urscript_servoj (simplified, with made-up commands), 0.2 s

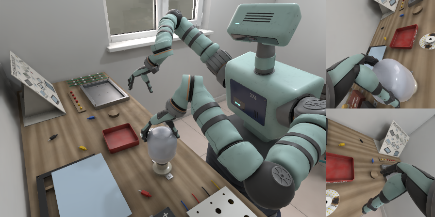R joints 149 82 -120 128 -129 102 -102, 485 -269 197, 0 0 -100, 74 -67 0, 81, tips 13 -11 103, 18 88 105, 3 89 105. L joints 93 43 -50 113 102 -116 97, 507 17 159, -5 5 -100, -91 41 7, 81, tips 12 15 101, 18 -91 103, 3 -91 104. Torso joints 144. Base. Camera 696 475 591, -33 -77 -54, -92 39 0
right: servoj([2.6057, 1.4321, -2.0959, 2.2306, -2.2508, 1.7782, -1.7723])
right: rq_move(0)
right: set_thumb([0.013, -0.011, 0.103])
right: set_index([0.018, 0.088, 0.105])
right: set_middle([0.003, 0.089, 0.105])
left: servoj([1.6192, 0.7461, -0.8771, 1.9734, 1.7795, -2.0185, 1.6872])
left: rq_move(0)
left: set_thumb([0.012, 0.015, 0.101])
left: set_index([0.018, -0.091, 0.103])
left: set_middle([0.003, -0.091, 0.104])
set_torso([0.144])
set_base([0.000, 0.000, 0.0000])

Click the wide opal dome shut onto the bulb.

right: servoj([2.6061, 1.4330, -2.0961, 2.2313, -2.2511, 1.7783, -1.7724])
right: set_thumb([0.013, -0.011, 0.104])
right: set_index([0.018, 0.089, 0.105])
left: servoj([1.6418, 0.7505, -0.8752, 1.9647, 1.8036, -2.0237, 1.6893])
left: set_thumb([0.012, 0.017, 0.100])
left: set_index([0.018, -0.097, 0.100])
left: set_middle([0.003, -0.096, 0.102])
set_base([0.000, 0.000, 0.0003])
